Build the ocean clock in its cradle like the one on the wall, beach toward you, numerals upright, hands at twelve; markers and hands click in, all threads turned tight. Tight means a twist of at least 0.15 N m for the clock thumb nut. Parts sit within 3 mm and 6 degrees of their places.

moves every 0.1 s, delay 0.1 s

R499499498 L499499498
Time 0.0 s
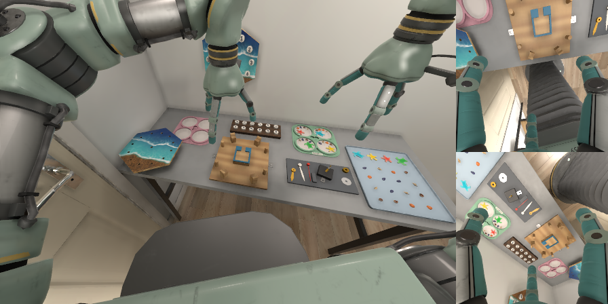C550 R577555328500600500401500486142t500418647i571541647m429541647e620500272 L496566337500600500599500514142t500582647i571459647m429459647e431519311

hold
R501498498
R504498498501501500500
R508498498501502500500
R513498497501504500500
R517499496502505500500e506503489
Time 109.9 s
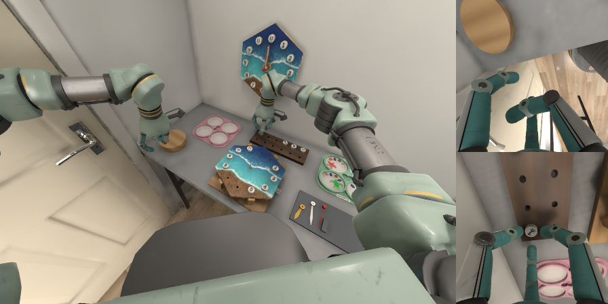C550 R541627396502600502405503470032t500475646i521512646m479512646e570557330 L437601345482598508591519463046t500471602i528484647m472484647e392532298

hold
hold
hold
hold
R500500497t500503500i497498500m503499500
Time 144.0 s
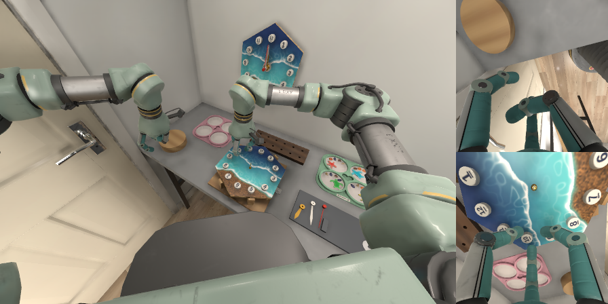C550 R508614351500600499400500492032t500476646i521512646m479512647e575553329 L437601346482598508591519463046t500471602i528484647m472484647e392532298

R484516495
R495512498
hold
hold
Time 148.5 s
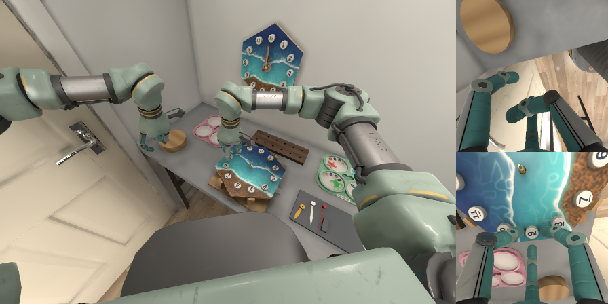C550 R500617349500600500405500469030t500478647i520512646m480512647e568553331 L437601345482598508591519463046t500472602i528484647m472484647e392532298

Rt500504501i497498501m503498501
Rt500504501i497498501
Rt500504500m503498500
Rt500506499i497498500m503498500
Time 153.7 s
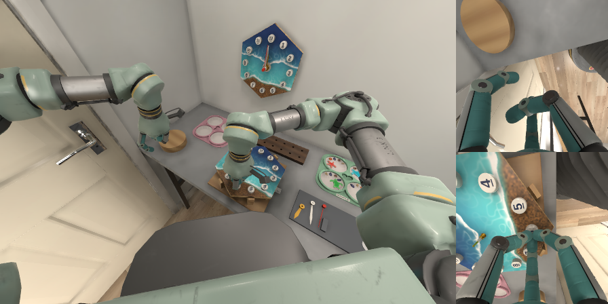C549 R506618316500600500405500469001t500492647i508505647m493505647e575557330 L436601346482598508591519463046t500471602i528484647m472484647e391532299

Ri499500500
R501511499
R501505499t500501500
R501499499
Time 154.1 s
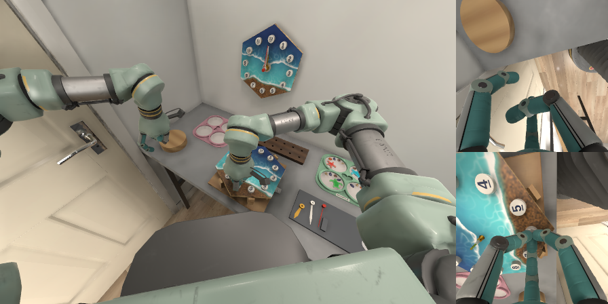C549 R507619317500600501405500469001t500492647i508504647m493504647e575558330 L436601346482598508591519463046t500471602i528484647m472484647e392533300

R501492499
R513489494
R533490487
R543494483
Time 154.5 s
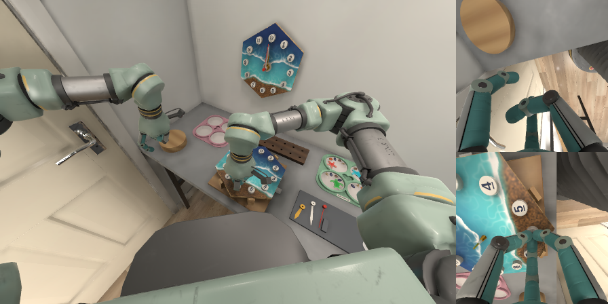C550 R508617315500600500405500469001t500492647i508505647m493505647e576557329 L437601346482598507591519463046t500471602i528484647m472484647e392532298

R536501486
R521509492
R508518497
R501520499
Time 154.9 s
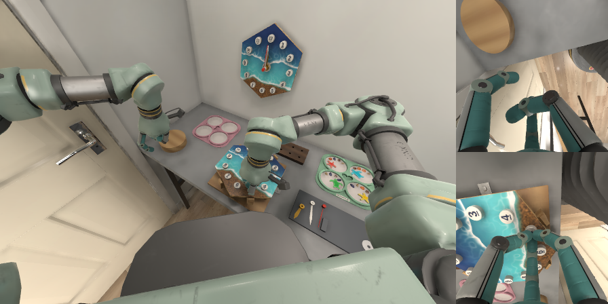C549 R518618312500600500405500469001t500492647i508505647m493505647e586557325 L436601346482598508591519463046t500472602i528484647m472484647e391532299

Rm500499500
R500512499
R501505500t500501500
R501499500
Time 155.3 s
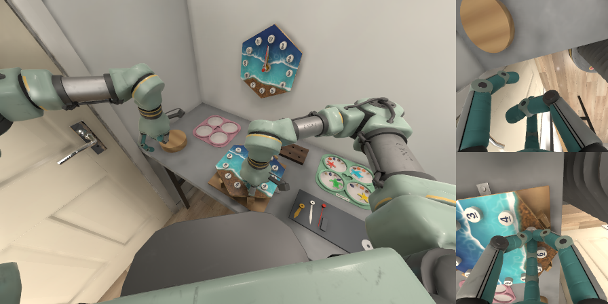C549 R519619312500600501405500469001t500492647i508504647m493504647e587558326 L436601346482598508591519463046t500471602i528484647m472484647e392533300

R500492500
R512489502
R534490505m501500500e538488482
R544494506e549490475
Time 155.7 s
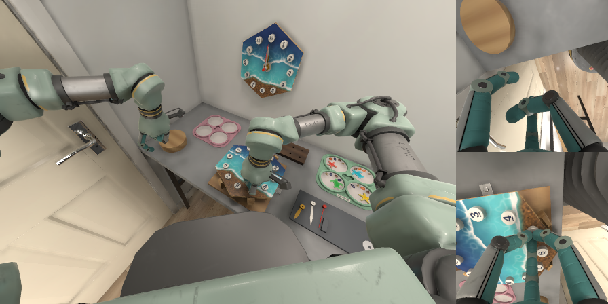C550 R519618312500600500405500469001t500492647i508505647m492504647e588557324 L437601346482598507591519463046t500472602i528484647m472484647e392532299

R537501504e540495478
R521509502e522504487
R508518501e508509495
R501520501
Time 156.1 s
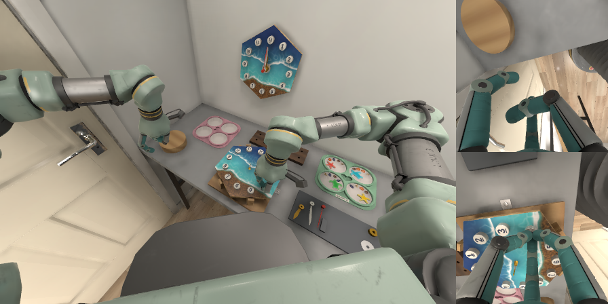C549 R530619314500600500405500469001t500492647i508505647m493505648e600556318 L436602346482598508591519463046t500471602i528484647m472484647e391533299

R500515500
R500511500
R501505500
R500499500
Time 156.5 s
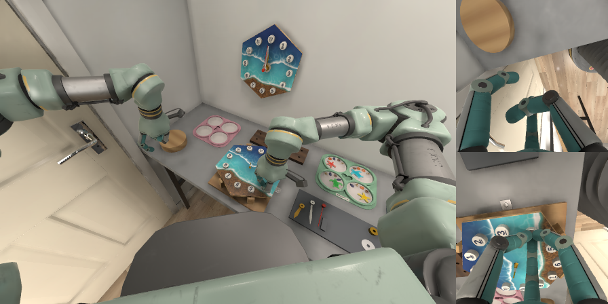C549 R531619315500600501405500469001t500492647i508504647m493504647e601556319 L436601346482598508591519463046t500471602i528484647m472484647e392533300

R500492500
R500489499
hold
hold
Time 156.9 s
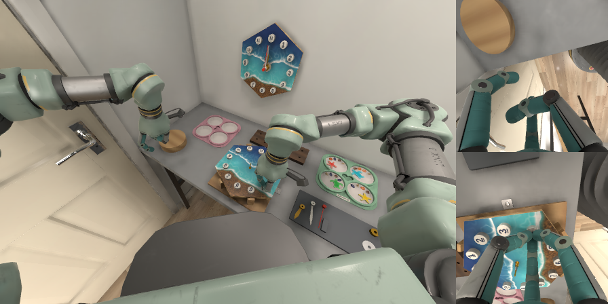C550 R531617314500600500405500469001t500492647i508505647m493505648e601555317 L436601346482598507591519463046t500472602i528484647m472484647e392532298

hold
hold
hold
hold
hold
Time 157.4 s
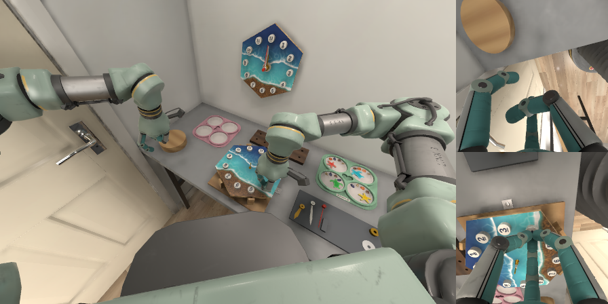C550 R531617314500600500405500469001t500492647i508505647m493505648e601554318 L436601346482598508591519463046t500471602i528484647m472484647e392532299

R499499499
hold
hold
R516499515
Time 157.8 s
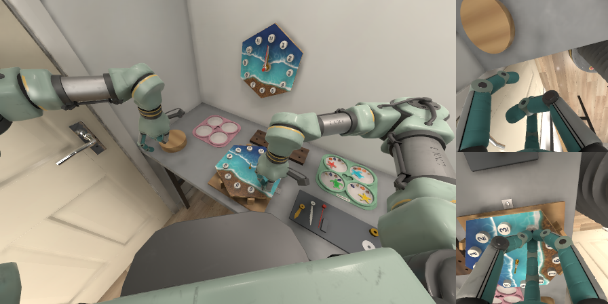C550 R531617314500600500405500469001t500492647i508505647m493505648e601554318 L436601346482598508591519463046t500472602i528484647m472484647e392532299

R531499528
R533501529
R524506518
R511514507
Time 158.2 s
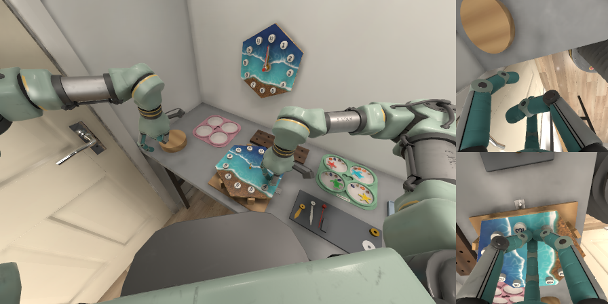C550 R538617320500600500405500469001t500492647i508505647m493505648e607553313 L437601346482598508591519463046t500471602i528484647m472484647e392532299

R503520502
R500517500
hold
R501508500
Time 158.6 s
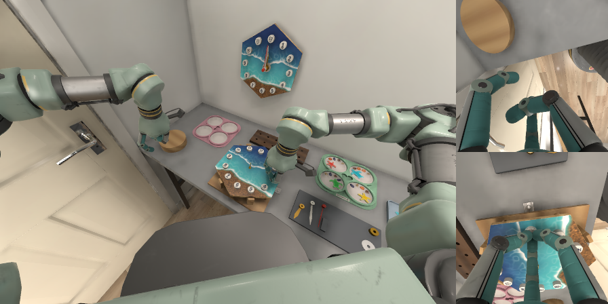C549 R540619323500600500405500469001t500492647i508504647m493505647e610555312 L436601346482598508591519463046t500472602i528484647m472484647e392532300

R501502500
R501495500
R502490503
R508489521
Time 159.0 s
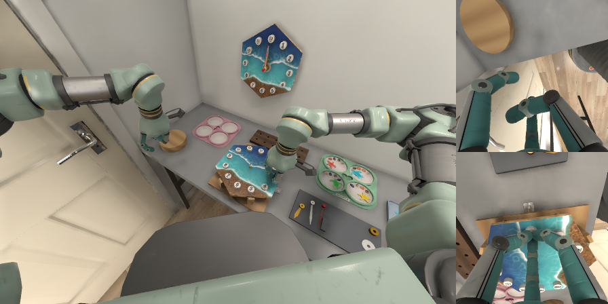C549 R540619323500600500405500469001t500492647i509505647m494505647e609554312 L436602346482598507591519463046t500471602i528484647m472484647e392533299

R513491537i500499500
R513498537
R509505525
R504513511
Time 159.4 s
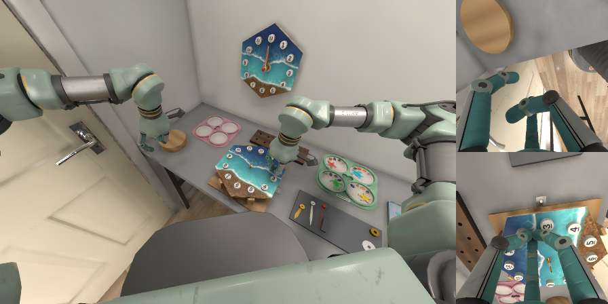C550 R543617331500600500405500469001t500492647i509504648m493505648e610552311 L436601346482598508591519463046t500471602i528484647m472484647e391532299

R501519504
R500517500
R500515500
R501509500e497502502
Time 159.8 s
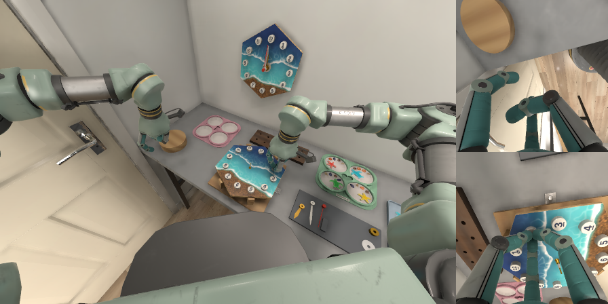C549 R545619335500600500405500469001t500492647i509504647m494505647e611554311 L436601346482598508591519463046t500472602i528484647m472484647e392532300

R501502500
R501496500
R500490503
R496490521
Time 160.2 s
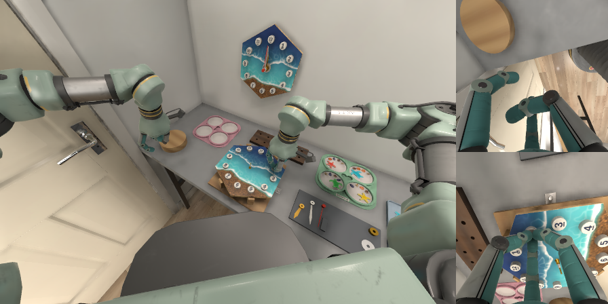C549 R545619335500600500405500469001t500492647i509504647m494505647e610553311 L436602346482598507591519463046t500471602i528484647m472484647e392533300

R491491539
R491497539
R493504527
R497513512
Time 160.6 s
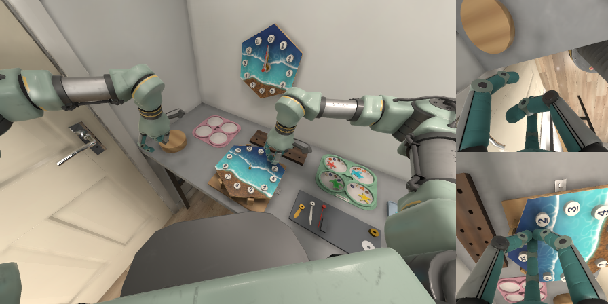C550 R543617344500600500405500469001t500492647i509504648m493505648e606552314 L436602346482598508591519463046t500472602i528484647m472484647e391533299

R499520503
R500517499
R501515499
R501509499
